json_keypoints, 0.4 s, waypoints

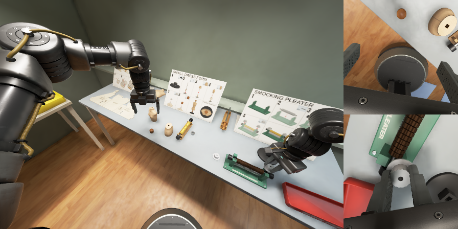R 354 -449 861, 0 0 -100, 98 18 0, 24. L 585 141 989, 0 0 -100, 0 -100 0, 110. Base. Camera 133 1 1399, 72 1 -69, 2 -100 0
{"right": {"points": [354.2, -449.6, 981.3, 332.1, -453.3, 861.3, 375.5, -445.4, 861.2]}, "left": {"points": [584.7, 141.0, 1108.9, 584.6, 76.0, 988.9, 584.6, 206.0, 988.9]}, "base": [0.0, 0.0, 0.000]}

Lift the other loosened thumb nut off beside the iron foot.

{"right": {"points": [375.6, -447.9, 1003.2, 365.5, -445.7, 883.2, 385.3, -449.3, 883.2]}, "left": {"points": [584.4, 141.2, 1109.3, 584.4, 76.2, 989.3, 584.4, 206.2, 989.3]}, "base": [0.1, 0.0, 0.000]}
